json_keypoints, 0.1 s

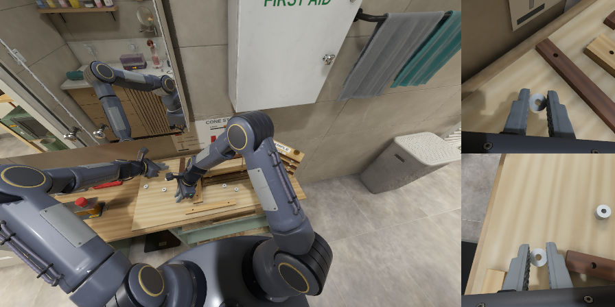R 399 164 65, -13 56 -82, 97 23 0, 18. L 596 236 66, 48 -52 -71, -73 -68 0, 19. Base. Camera 50 -13 743, 63 -13 -76, -20 -98 0
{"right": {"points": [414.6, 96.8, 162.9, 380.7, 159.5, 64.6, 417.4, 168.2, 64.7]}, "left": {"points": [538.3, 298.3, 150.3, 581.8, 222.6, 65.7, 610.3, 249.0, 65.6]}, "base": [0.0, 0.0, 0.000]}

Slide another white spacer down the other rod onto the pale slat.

{"right": {"points": [413.4, 50.8, 189.5, 387.2, 116.0, 91.1, 416.6, 121.1, 91.1]}, "left": {"points": [513.4, 267.1, 180.0, 553.7, 189.3, 96.6, 578.2, 208.3, 96.5]}, "base": [-0.1, 0.0, 0.000]}
